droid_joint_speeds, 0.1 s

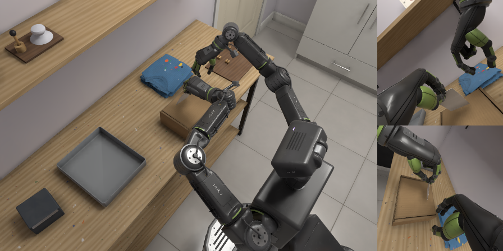R joints 97 40 -57 58 95 -94 -32, 585 -278 995, 0 0 -100, 59 81 0, 32, tips 15 23 125, 23 70 125, 7 71 125, -10 41 66, -22 39 60. L joints 112 -5 -93 81 41 -82 89, 571 -149 1004, 56 -4 -83, -83 5 -56, 0, tips 15 -40 123, 23 -49 124, 5 -51 125, -10 -43 56, -22 -42 51. Torso joints 233. Base. Camera 57 583 2015, 33 -47 -82, -80 -60 3

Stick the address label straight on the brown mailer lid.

[0.00, 0.00, 0.00, 0.00, 0.00, 0.00, 0.00, 0.67, 0.000, 0.000, 0.000, 0.000, 0.000, 0.000, 0.000, 0.000, 0.000, 0.000, 0.000, 0.000, 0.000, 0.000, 0.000, 0.00, 0.00, 0.00, 0.00, 0.00, 0.00, 0.00, 1.00, 0.000, 0.000, 0.000, 0.007, -0.029, 0.015, 0.000, 0.000, 0.000, 0.000, 0.000, 0.000, 0.000, 0.000, 0.000, 0.000, 0.000, 0.000, 0.00]
